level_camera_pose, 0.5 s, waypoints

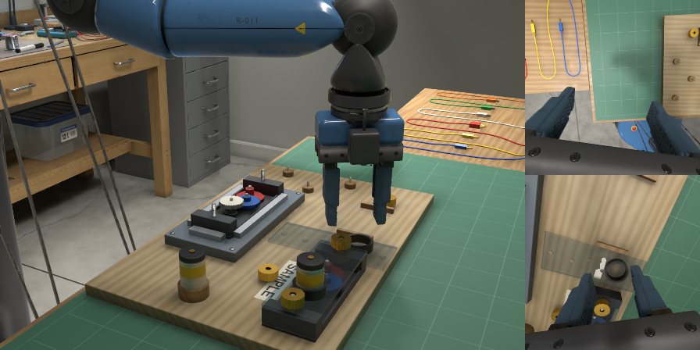R 114 303 647, 3 100 0, 100 -3 2, 48. L 179 140 1036, 18 98 -12, -66 3 -75, 94. Base. Camera 370, 0 37 93, 100 0 0
R529576412503600500600497502048 L545535509518598488434503425094 B500500500

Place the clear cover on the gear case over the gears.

R530578411500600500599500510050
